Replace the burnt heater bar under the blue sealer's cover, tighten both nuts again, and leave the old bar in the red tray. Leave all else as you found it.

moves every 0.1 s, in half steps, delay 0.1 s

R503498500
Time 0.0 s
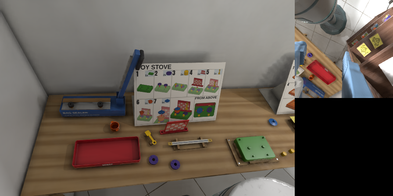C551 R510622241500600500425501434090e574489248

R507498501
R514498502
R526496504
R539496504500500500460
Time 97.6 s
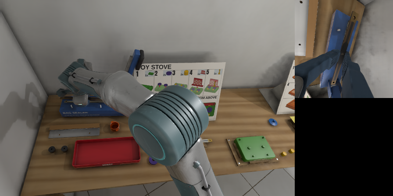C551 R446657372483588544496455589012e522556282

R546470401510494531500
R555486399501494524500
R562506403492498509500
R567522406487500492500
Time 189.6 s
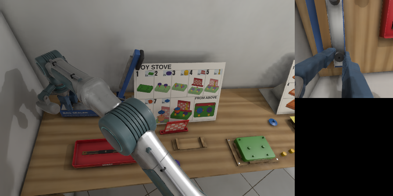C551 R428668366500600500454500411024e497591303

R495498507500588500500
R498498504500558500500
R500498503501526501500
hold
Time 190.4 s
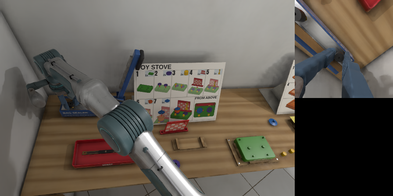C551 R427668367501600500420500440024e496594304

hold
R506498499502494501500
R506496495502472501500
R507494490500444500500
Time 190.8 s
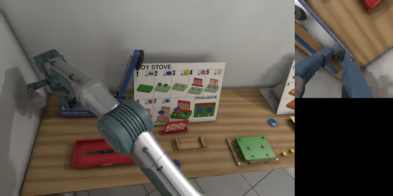C551 R427668367500600500425500434031e497593303

R509492489500414500500
R513494491500394500500
R516496495500384500500
R516498498500384500500
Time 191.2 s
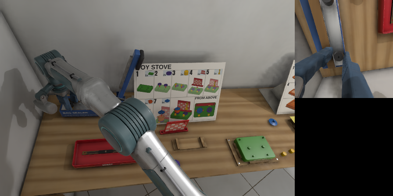C551 R429668366500600500486500401031e498589302

R516498500500384500500
R516496503500384500500
R517498507502382501500
R514498508502382501500
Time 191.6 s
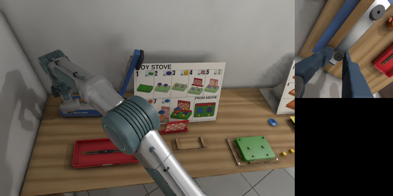C551 R432668366500600500565500424031e500587302

R512498510500384500500
R507500512500388500500
R503502512502404499500
R499498506502426500485
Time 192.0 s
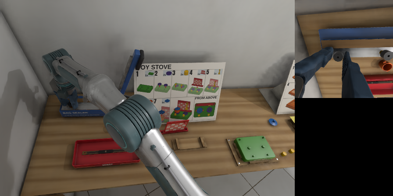C551 R433668369500600500600500493031e500589304

R500496502500458500500
hold
R504498500500498500500
R504498499502506500500
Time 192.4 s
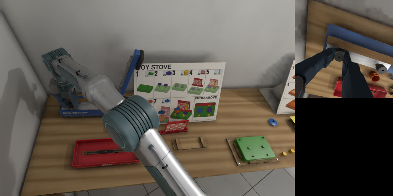C551 R432668369501600499599500513024e500590304

R504498497502528502500
R503498492500556502500
R501498490498586500500
R499498488498608500500
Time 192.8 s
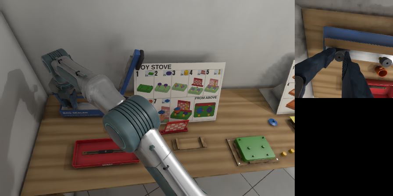C551 R432668368500600500597500476024e500589303

R497498488498616500500
R496498491498618501500
R494498492498618501500
R492498494499616502500
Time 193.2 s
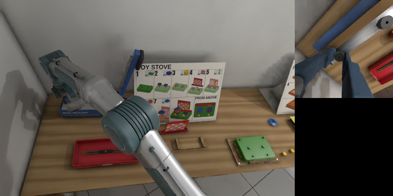C551 R430668366500600500546500411024e499588302

R492498498497616501500
R492498500498616501500
R492498504500618500500
R493498505500614500500
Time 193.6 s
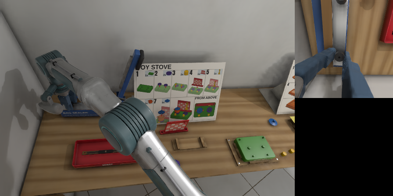C551 R428668366501600500464500407024e498591303

R496498506501596502500
R499498506501574502510
R500498503500542500507
R503498500500516500500
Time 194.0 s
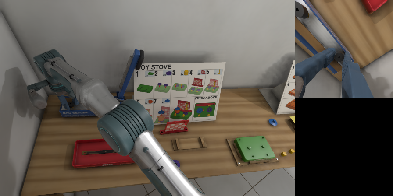C551 R427668367501600500421501439031e496594303

R504498501
R506498499500494503500
R505496496500470500500
R506494492500442500500
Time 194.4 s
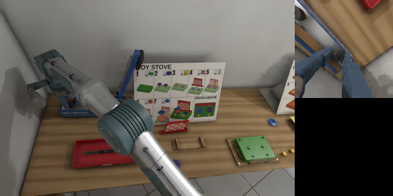C551 R427668367500600500425500434031e497593303

R509494489500414500500
R513494491501394501500
R516496495501384502500
R518498498500384500500
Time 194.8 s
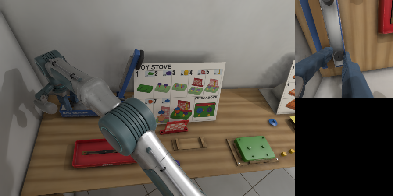C551 R429668366500600500486500401031e499589302

R518498500500384500500
R516496503502384500500
R515496506502384501500
R513498509502384501500
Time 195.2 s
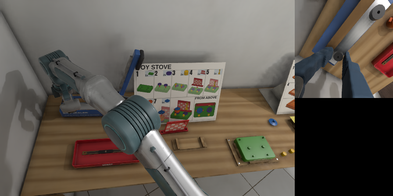C551 R432668366500600500565500424031e500587302

R511500512501382498500
R508502511502386499500
R502502510500404500500
R500498508500426500485
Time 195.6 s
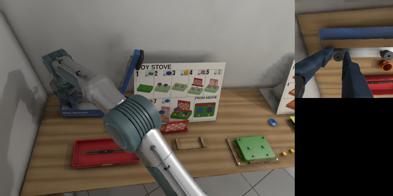C551 R433669369500600500600500493031e500589304

R500496504502458500500
hold
hold
R504496497500506502500
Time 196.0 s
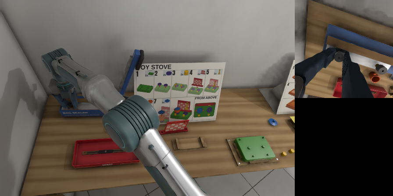C551 R432669370501600500599499512025e500590304

R505496495500528502500
R503496492500556500500
R501496488498586500500
R499496486498608500500
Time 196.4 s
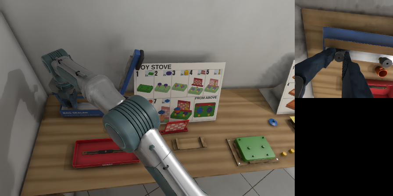C551 R432669369500600500597500476024e500589303

R497496486498616500500
R495496489498616501500
R493496491498616501500
R491496495499616502500
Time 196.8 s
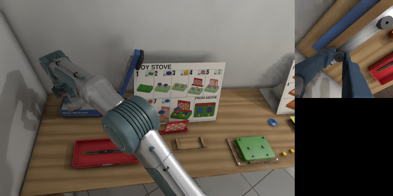C551 R431669366500600500546500411024e499588302

R490496497499616502500
R490496499498616501500
R490496503498616502500
R491496505500614502500
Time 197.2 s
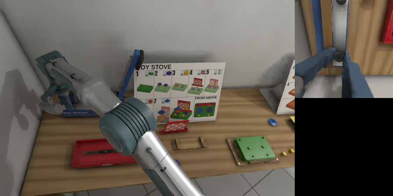C551 R428669366501600500464500407024e498591303

R494496507501598502500
R497496507501574502500
R498496504501542501500
hold
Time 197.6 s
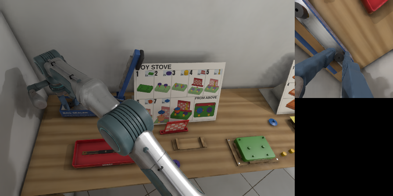C551 R427669367501600500421501439024e497593303

hold
hold
R503496502499498502510
R503496502499498502506
hold
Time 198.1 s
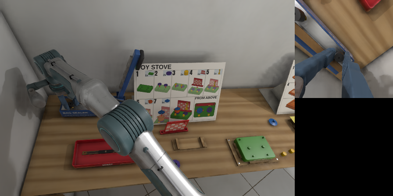C551 R427669367500600499420500440026e497594304

R504498501
R504496498502484501500
R505494494502458501500
R508494491501428498500
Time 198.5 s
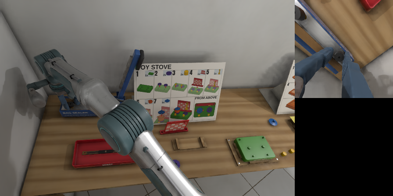C551 R426668367500600500425500434030e497593303

R513496490501404499500
R514498492500388500500
R518496496500384500500
R518498500500384500500
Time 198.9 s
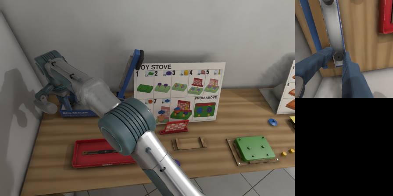C551 R429668366500600500486500401030e499589302

R518498501500384500500
R515496505500382500500
R514496508502382501500
R512498511502384501500
